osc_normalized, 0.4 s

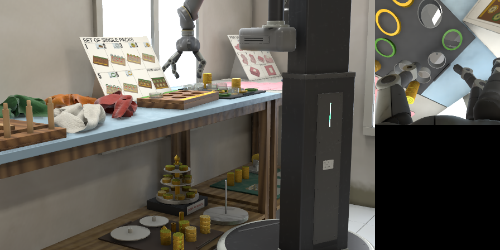R 698 92 89, 0 0 -100, 47 88 0, 79, tips 0 -52 176, 30 124 157, 0 50 178, -30 124 157. Base. Camera -1518 1248 277, 87 -45 -17, -46 -89 -1

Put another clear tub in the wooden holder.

[-0.002, -0.003, -0.129, 0.000, 0.000, 0.000, 0.09, 0.000, 0.032, 0.000, 0.000, 0.000, 0.000, 0.000, -0.033, 0.000, 0.000, 0.000, 0.000, 0.000, 0.000, 0.000]
